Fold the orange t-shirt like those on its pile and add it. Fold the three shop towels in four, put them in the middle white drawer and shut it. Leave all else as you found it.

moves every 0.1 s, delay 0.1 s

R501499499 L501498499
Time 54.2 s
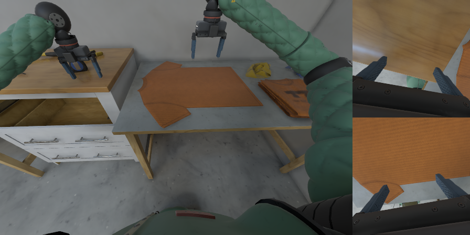C547 R539556394500600500599500513110e643554347 L397575381500600500599500512110e328572289 E493546

E510498
E534494
E567488
E599482
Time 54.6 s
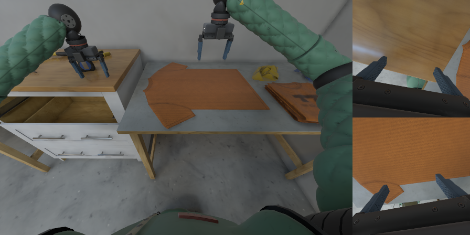C546 R551556391500600500600500505110e652554337 L409575388500600500600500505110e333572302 E497545

E620478
E627477
E615479
E589484
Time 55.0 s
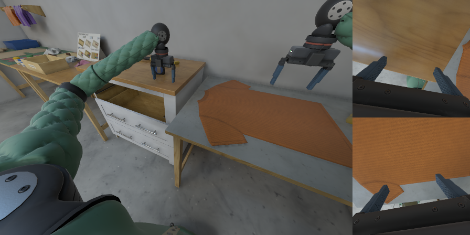C541 R624558348500600500590500457110e686556252 L498577414500600500590500457110e390574375 E526540

E553490
hold
hold
hold
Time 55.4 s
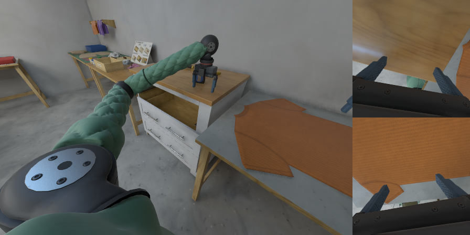C538 R650559316500600500577500436110e687558208 L543578410500600500577500436110e429575397 E540537

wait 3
E498500
E484500
E459499
E428498
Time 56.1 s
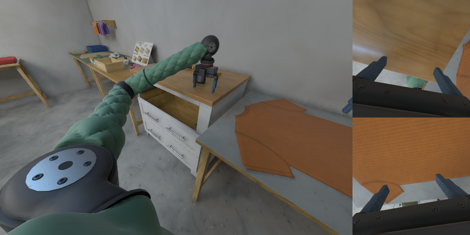C538 R649559317500600500578500437110e687558210 L541578410500600500578500437110e427575397 E539537

E398497
E372496
E353495
E343495
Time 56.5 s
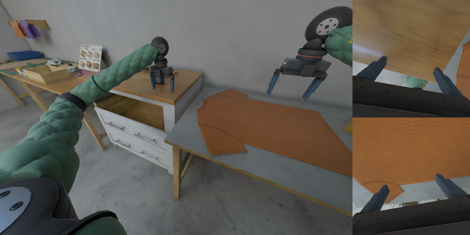C537 R604560364500600500596500471110e680558280 L470579410500600500596500471110e369576355 E517536

E341495
E349495
E367495
E392496
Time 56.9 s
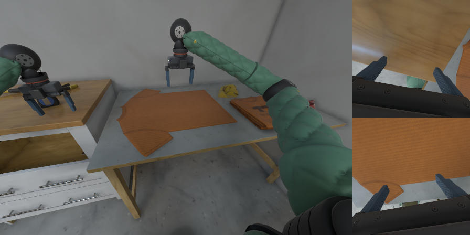C536 R495560396500600500593500538110e607558378 L362579347500600500593500538110e318576241 E478535

E423498
E456499
hold
hold
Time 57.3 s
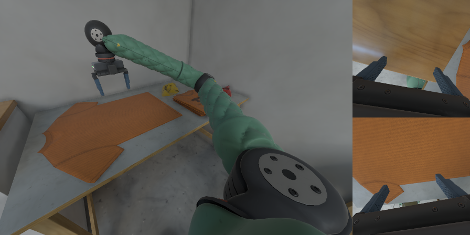C535 R430560379500600500571500570110e541559406 L326579283500600500571500570110e327576168 E456534

hold
hold
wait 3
R501496500 L501497500
R501493500e496496500 L501493500e499496505
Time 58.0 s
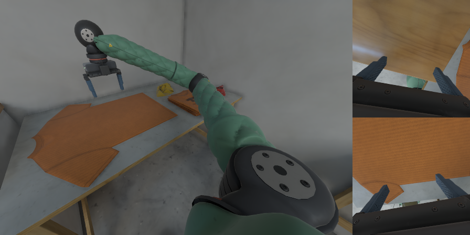C535 R427561377500600500569500572110e537559407 L325579278500600500569500572110e328576163 E454534

R501489499e497493500 L501489499e500492504
R502486499e497490500 L502484499e500489504
R502484499e497487500 L502482500e500486505
R502480500e497483500 L501480500e499482506
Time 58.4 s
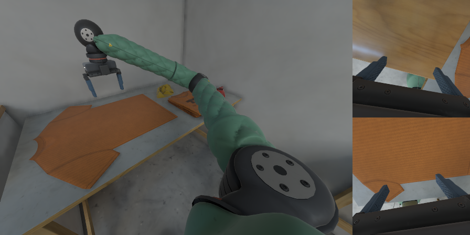C535 R427561377500600500569500572110e537559406 L325579278500600500569500572110e328577163 E454534

R501476500e495482500 L501476500e499482506
R501473500e494481500 L501473500e499482507
R501475500e495480500 L501474500e499480506
R501479499e496483500 L502479499e500483505
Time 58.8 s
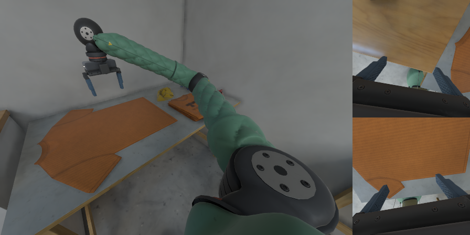C535 R427559377500600500569500572110e536558406 L325578278500600500569500572110e328576164 E454534

R502480499e496483500 L502479499e500483505
R501477500e496481500 L501476500e500479505
R501475500e496479500 L501474500e499478506
R502479499e496483500 L501479500e500482505
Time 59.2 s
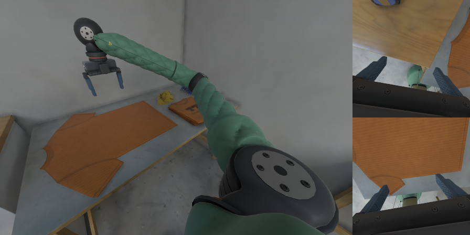C535 R427559377500600500569500572110e537558406 L325578278500600500569500572110e328576164 E454534

R502477500e496482500 L501478500e500482506
R501477500e496481500 L502476500e500480505
R501475499e496479500 L502475500e499480506
R502480499e496484500 L502479499e500483505
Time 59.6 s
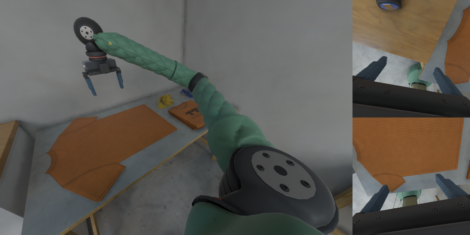C535 R427559377500600500569500572110e537558406 L325578278500600500569500572110e328576164 E454534

R502479500e496484500 L501479499e500483506
R501477500e496481500 L501476500e500480505
R501477500e496480500 L502477500e500479505
R502477499e496480500 L502477500e499480506
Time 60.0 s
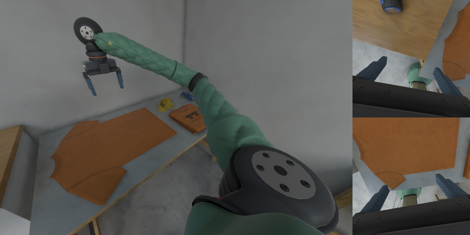C535 R427559377500600500569500572110e537558406 L325578278500600500569500572110e329576163 E454534

R502479499e496483500 L501479500e499484507
R501481500e495486500 L501481500e499486507
R501484500e495488500 L501483500e500487506
R501480500e496484500 L502479499e500484506
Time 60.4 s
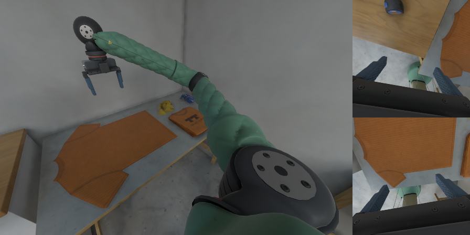C535 R427558377500600500569500572110e537557406 L325577278500600500569500572110e328575164 E454534

R502477499e496481500 L502477499e500480505
R502475499e496480500 L502475499e499479506
R502480499e496484500 L502480500e499484507
R502482500e495486500 L501481500e499486507
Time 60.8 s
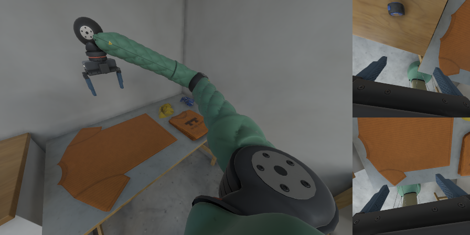C535 R427558377500600500569500572110e537558406 L325578278500600500569500572110e329576163 E454534

R501484500e495488500 L501483500e500487506
R501480500e495484500 L501479500e500483506
R502477500e496481500 L502477500e499480506
R502480500e496483500 L502480499e499483506
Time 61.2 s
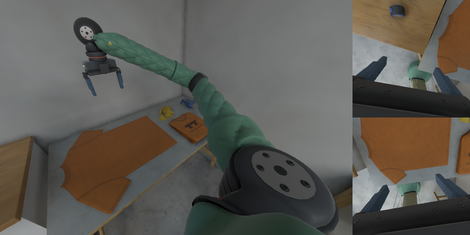C535 R427559377500600500569500572110e537558406 L325578278500600500569500572110e329576163 E454534

R502484499e495487500 L502483499e500487506
R501480499e495484500 L502479500e500483507
R501477500e495481500 L502477501e499480507
R502477500e495482500 L502478500e499482507
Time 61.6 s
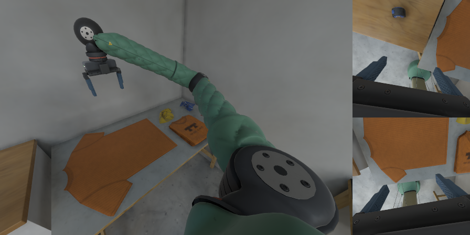C535 R427559377500600500569500572110e537558406 L325578278500600500569500572110e329576163 E454534

R502481500e495486500 L502481499e500485506
R502481500e496484500 L501480500e500484506
R502482499e497483500 L501481500e500482506
R502486499e497486499 L502486500e500487505
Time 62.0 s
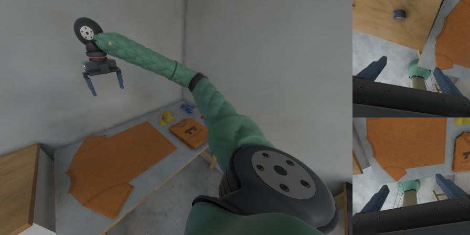C535 R427559377500600500569500572110e537558406 L325578278500600500569500572110e329576163 E454534

R502490500e495491501 L502490499e499491507
R501493500 L502492500
R501496500
hold
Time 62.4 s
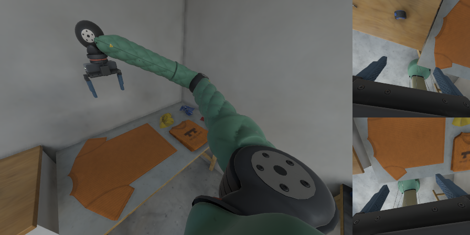C535 R427561377500600500569500572110e538559406 L325579278500600500569500572110e329576162 E454534

hold
L502498499
hold
B500499500
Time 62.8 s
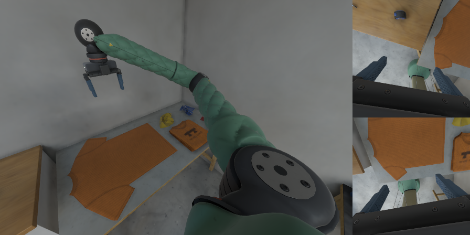C535 R427560377500600500569500572110e538558406 L326579278500600500569500572110e329576162 E454534

B503493499
B509484496
B514473494
B518463492
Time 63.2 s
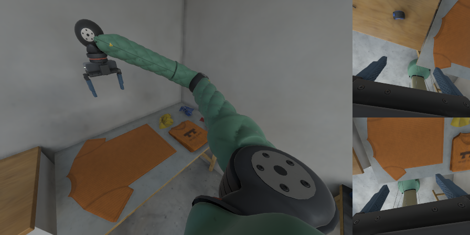C535 R427559378500600501569499572110e539559409 L326579278500600500569499572110e330576165 E454534

B522455490
B524451489
B526446488
B526448489
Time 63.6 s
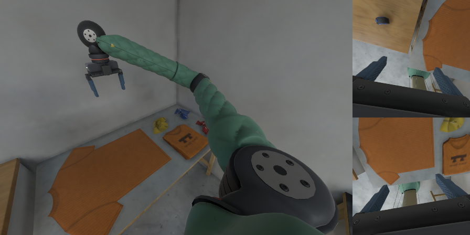C535 R428560378500600500569500572110e539559407 L326579279500600500569500572110e329576164 E454534

B525449489
B522454490
B519462491
B515470493
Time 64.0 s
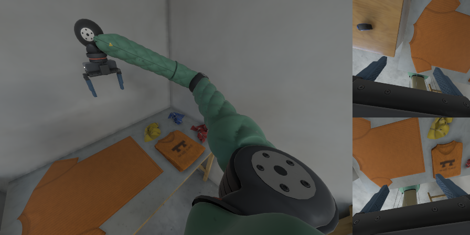C535 R427560376500600500569500572110e537558405 L325579277500600500569500572110e329576161 E454534

B510480495
B504491498
hold
hold
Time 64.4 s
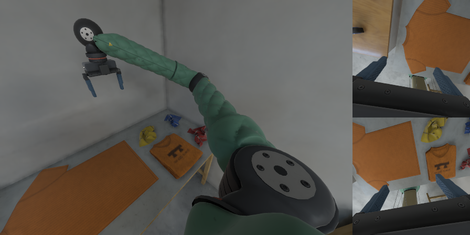C535 R427560375500600500569500572110e537558403 L325579276500600499569500572110e328576159 E454534

hold
hold
hold
hold
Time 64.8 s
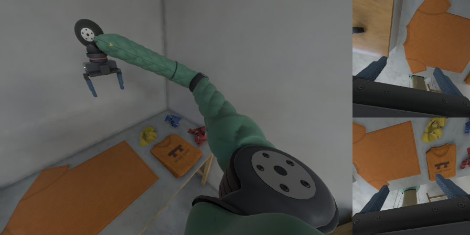C535 R427560377500600500569500572110e538558407 L325579278500600500569500572110e329576163 E454534

hold
hold
hold
E502501
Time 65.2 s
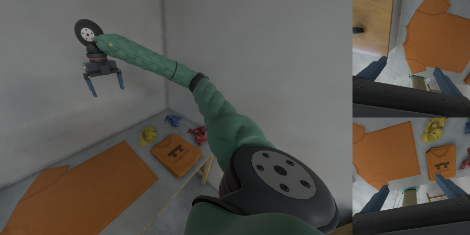C535 R427560377500600500569500572110e538558406 L326579277500600500569500572110e329576162 E454534

E518507
E547519
E581532
R502499500 E609544
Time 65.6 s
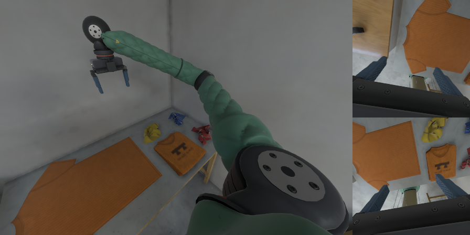C537 R438559382500600500574500567110e550558403 L329578290500600500574500567110e325575175 E458536

E624549
E622549
E602541
E568527
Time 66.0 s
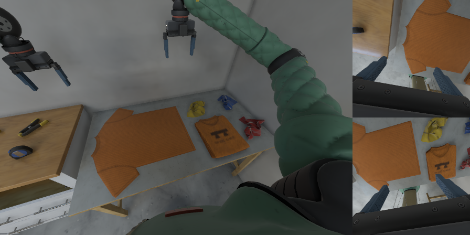C548 R520555396500600500597500524110e629553362 L381574367500600500597500524110e322571267 E486547

hold
hold
hold
hold
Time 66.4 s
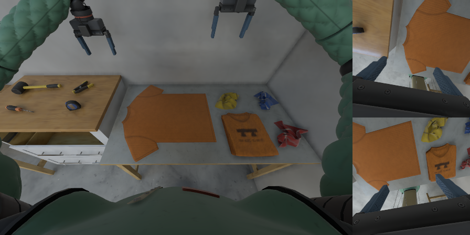C553 R558553389500600500600500501110e657551330 L416572392500600500600500501110e336569310 E500553

hold
hold
R502518508502500500495e502493497 L506514512502500500495e504494506
R503536518503500500490e510485490 L510530525504500500490e503485506
R505543522503500500500e508485492 L511536530505500500500e505483509
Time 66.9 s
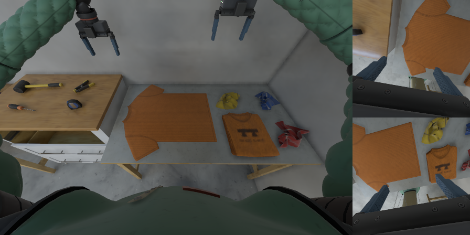C553 R559558391501600501600499500110e658549328 L419576397500600501600500500109e337567311 E500553

R506544522504500500491e502498498 L511537532505500500495e510493514
R505544522504500501500e499515502 L511536531505500500500
R504545522504500501495e496521505 L511537531505500500495
R503544522504500500500e495520506 L511536531505500500500
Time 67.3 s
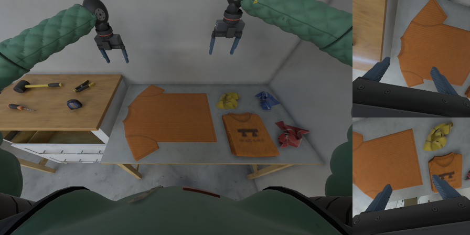C553 R561578402500600506600500500090e661548325 L423593410500600508600500500090e339564314 E500553

R503544521505500500495 L512537530505500500495
R503542521505500500500 L510535530506500500500
R504543520504500500495 L511536529506500500495
R503543521504500500500 L511536530506500500500
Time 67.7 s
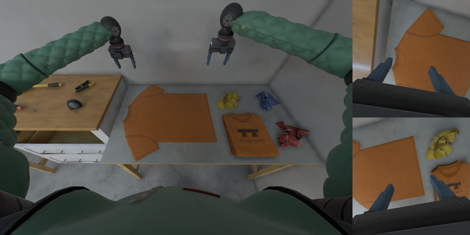C554 R562597411500599512600500500080e661556325 L427609424500599514600500500080e345571319 E500553

R503543522504500500495 L511537531505500500495
R504544522504500500500 L510537531505500500500e524517519
R504542522504500500495 L510536530505500500495
R503542521505500500500 L511535530506500500500
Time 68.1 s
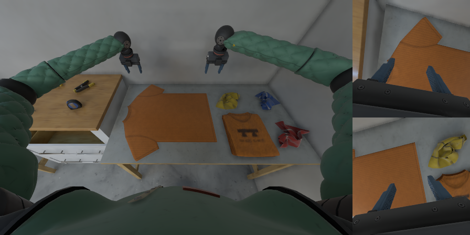C554 R564617421500599517600500500070e658564327 L432626438500598521600500500070e352578325 E500553

R503543520505500500495 L511537530506500500495
R503543521504500500500 L510536531505500500500
R503543522504500500495 L510537531505500500495
R503543522504500501500 L510536531506500500500e532518519
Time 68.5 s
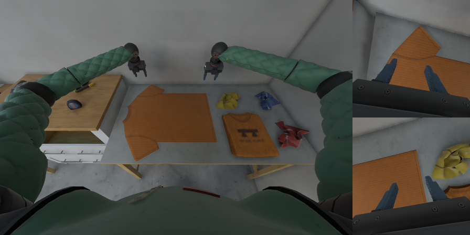C554 R565636431500598522600500500060e655573329 L436643451500596527600500500060e361586331 E500553

R503543522504500501495e482521511 L511536530506500500495e534517519
R503542521504500500500 L510536530505500500500e538520519
R503541521505500500495 L510536530505500500495e541520519
R502543521505500500500 L510536530506500500500
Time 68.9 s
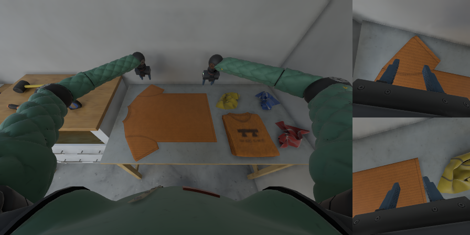C554 R566655441500596527600500500050e650580331 L441659465500594534600500500050e372592337 E500553

R503542522504500500495 L510536530506500500495
R502543522504500500500 L510537530505500500500
R503539520504500500500 L509532528505500501500
R501524512503500500500 L506520516
